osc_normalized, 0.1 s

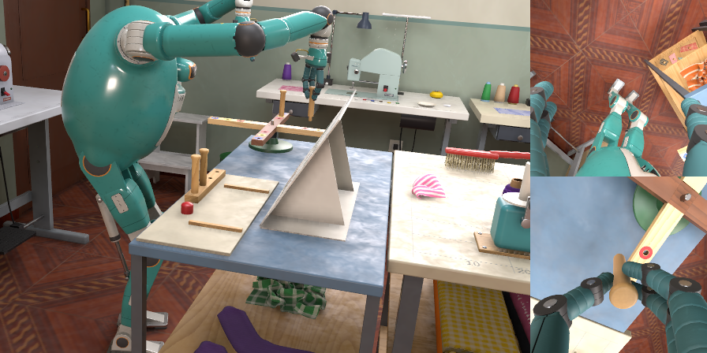R 571 -174 1022, -1 3 -100, -29 96 3, 7, tips 0 -12 144, 12 12 146, -12 13 146. L 353 328 1076, 0 1 -100, 59 -81 -1, 126, tips 0 75 145, 12 -74 147, -12 -74 147. Base. Camera 280 -1950 1325, 9 95 -31, 100 -7 7

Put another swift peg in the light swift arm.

[0.060, 0.068, -0.027, 0.000, 0.000, 0.000, 1.00, 0.000, 0.000, 0.000, 0.000, 0.000, 0.000, 0.000, 0.000, 0.000, 0.000, 0.000, 0.000, 0.000, 0.000, 0.000, -1.00, 0.000, 0.000, 0.000, 0.000, 0.000, 0.000, 0.000, 0.000, 0.000, 0.000, 0.000, 0.000]
